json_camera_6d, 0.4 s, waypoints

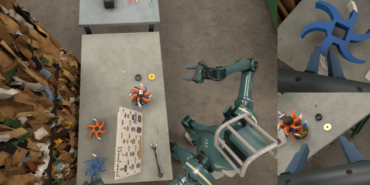R 299 -120 1086, -66 -8 75, 39 -89 24, 67. L -303 568 1175, -25 -28 93, 90 -41 12, 17. Base. Camera 1332, 1 -26 -97
{"right": {"position": [0.299, -0.120, 1.086], "rotation": [-0.647, -0.450, -0.615, 0.387, -0.889, 0.243], "gripper": 0.067}, "left": {"position": [-0.303, 0.568, 1.175], "rotation": [-0.350, -0.868, -0.354, 0.902, -0.413, 0.122], "gripper": 0.017}, "base": [0.000, 0.000, 0.000]}

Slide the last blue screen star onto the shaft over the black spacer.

{"right": {"position": [0.299, -0.120, 1.086], "rotation": [-0.647, -0.450, -0.615, 0.387, -0.889, 0.244], "gripper": 0.067}, "left": {"position": [-0.305, 0.481, 1.034], "rotation": [-0.367, -0.855, -0.366, 0.892, -0.435, 0.123], "gripper": 0.000}, "base": [0.000, 0.000, 0.000]}
